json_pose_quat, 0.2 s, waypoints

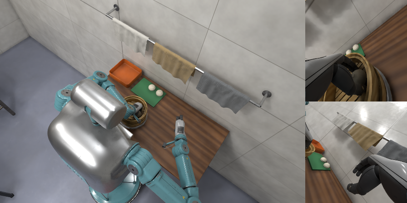R 417 -232 212, 51 29 -81, 70 41 58, 36, tips 15 22 124, 21 72 126, 4 72 126. L 358 34 95, 0 0 -100, -98 -21 0, 44, tips 15 -15 124, 21 -74 125, 4 -74 125. Base. Camera -128 -382 1372, 42 27 -87, 62 -79 6
{"right": {"position": [0.417, -0.232, 0.212], "rotation": [0.153, 0.475, 0.824, 0.267], "gripper": 0.036, "thumb": [0.015, 0.022, 0.124], "index": [0.021, 0.072, 0.126], "middle": [0.004, 0.072, 0.126]}, "left": {"position": [0.358, 0.034, 0.095], "rotation": [0.000, -0.777, 0.630, -0.001], "gripper": 0.044, "thumb": [0.015, -0.015, 0.124], "index": [0.021, -0.074, 0.125], "middle": [0.004, -0.074, 0.125]}, "base": [0.000, 0.000, 0.000]}

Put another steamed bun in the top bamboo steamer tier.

{"right": {"position": [0.417, -0.232, 0.213], "gripper": 0.035, "index": [0.021, 0.072, 0.125]}, "left": {"position": [0.358, 0.034, 0.093], "gripper": 0.030, "thumb": [0.015, -0.020, 0.124], "index": [0.021, -0.071, 0.126], "middle": [0.004, -0.073, 0.125]}}
